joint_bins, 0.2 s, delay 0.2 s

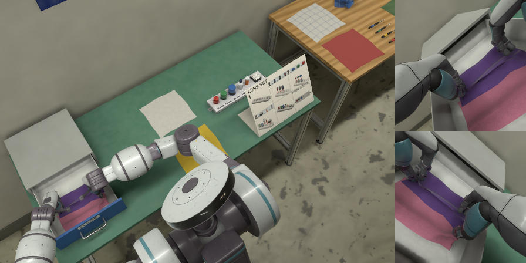R joints 92 4 -87 89 40 -84 79, 665 265 59, -14 0 -99, 98 13 -14, 46, tips 22 25 154, 30 91 154, 5 92 154. L joints 64 74 -56 104 58 -42 25, 698 453 59, 4 0 -100, -98 19 -4, 0, tips 22 -46 154, 30 -63 155, 6 -60 154. Torso joints 473. Base. Camera -260 201 1742, 46 -27 -85, -57 -82 -5

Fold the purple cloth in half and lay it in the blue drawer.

128 128 128 128 128 128 128 98 128 128 128 128 128 128 128 128 128 128 128 128 128 128 128 128 0 128 129 128 128 128 128 128 128 128 128 128 128 128
